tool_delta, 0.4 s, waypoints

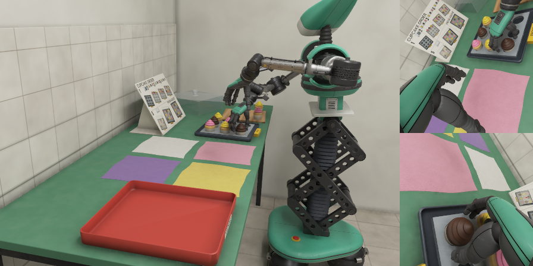R 217 534 1779, -1 100 0, -86 -1 -51, 72, tips 15 3 124, 24 90 125, 7 90 125, -10 41 66, -21 39 59. L 180 352 1512, 0 100 -1, 52 -1 -85, 96, tips 15 12 123, 21 -106 124, 4 -106 125, -13 -107 122, -28 -104 102. Base. Camera 585, 1 30 95, 100 -2 0

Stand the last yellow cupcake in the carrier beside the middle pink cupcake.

R490489438500500500499t500500500i500500500m500499500r500500499l500500500 L500500500 B500500500
